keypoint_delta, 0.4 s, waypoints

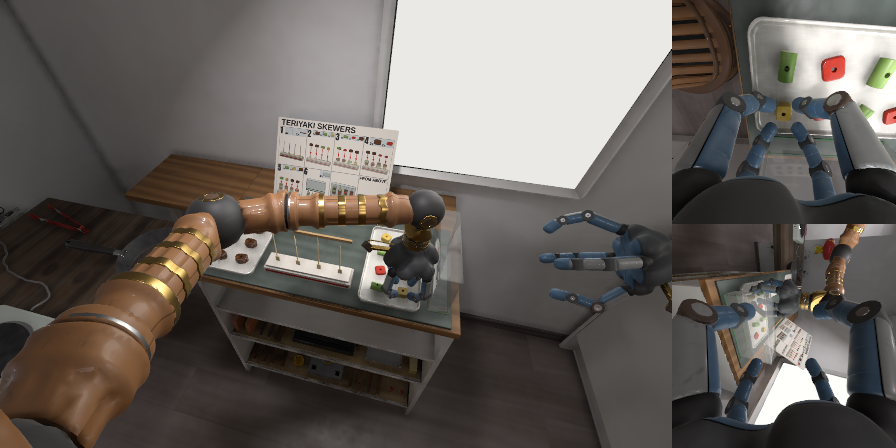R 449 498 392, -92 33 23, -5 -67 74, 112, tips 0 -66 179, 66 0 179, 0 66 178, -66 0 178. L 180 708 470, 0 100 0, -56 0 83, 39, tips 0 29 179, 29 0 178, 0 -29 178, -29 0 179. Base. Head 7 45. Camera 758, 0 71 71, 100 0 0

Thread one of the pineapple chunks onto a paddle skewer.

R500500501501499503500504495t500500500i501500500m500501501r499500501 L501514499498500494501500507t500500500i500500500m500500500 B500500500
